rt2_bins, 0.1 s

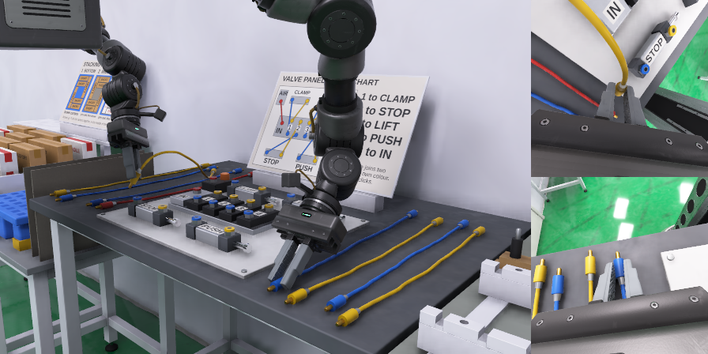R 261 -451 8, -74 -5 -67, -7 100 0, 15. L 330 82 76, -16 -42 -89, -83 -43 35, 15. Camera -284 -935 345, 70 67 -23, 69 -72 1

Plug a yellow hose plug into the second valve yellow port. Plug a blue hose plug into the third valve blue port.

0 128 128 128 128 128 128 254 141 108 130 120 116 123 255
